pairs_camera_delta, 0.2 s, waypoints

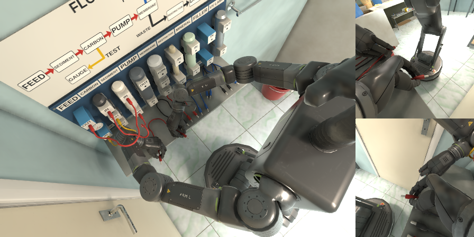R 22 78 977, 40 62 67, -73 67 -17, 7, tips 15 33 124, 24 55 126, 6 56 125, -10 43 56, -22 42 51. L -93 191 982, 22 69 68, -95 31 -1, 9, tips 14 -34 125, 24 -58 126, 6 -57 126, -10 -40 66, -21 -39 60. Base. Camera 972, -11 -36 -92

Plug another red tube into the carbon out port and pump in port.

R: position x=+0 y=+0 z=+0 grip=-7 thumb thumb_x=+2 thumb_y=+11 thumb_z=-3 index index_x=-2 index_y=-7 index_z=-3 middle middle_x=+0 middle_y=-5 middle_z=-2 ring ring_x=+0 ring_y=-1 ring_z=+0 little little_x=+1 little_y=-1 little_z=+0 | L: position x=+0 y=+0 z=+0 grip=-9 thumb thumb_x=+2 thumb_y=-12 thumb_z=-4 index index_x=-1 index_y=+4 index_z=-2 middle middle_x=+0 middle_y=+4 middle_z=-3 ring ring_x=+0 ring_y=+0 ring_z=-3 little little_x=+0 little_y=+0 little_z=-3 | base forward=+0 left=+0 turn_left=+0.0
